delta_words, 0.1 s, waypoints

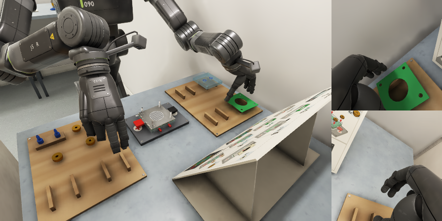R -99 309 281, 0 100 0, 37 0 -93, 41, tips 16 19 124, 24 75 126, 6 75 125, -10 41 66, -21 39 60. L 287 389 572, 3 100 1, -88 3 -46, 96, tips 15 12 123, 21 -105 125, 4 -106 126, -13 -107 121, -28 -104 102. Base. Camera 446, 2 64 77, 100 -3 0

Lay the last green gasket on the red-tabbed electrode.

R right 0 ccw 1 open 1t500500500i500500500m500500500l500501498 L right 11 down 6 away 4 ccw 3t500500500i500499500m500500500r500501500l500500500 B500500500
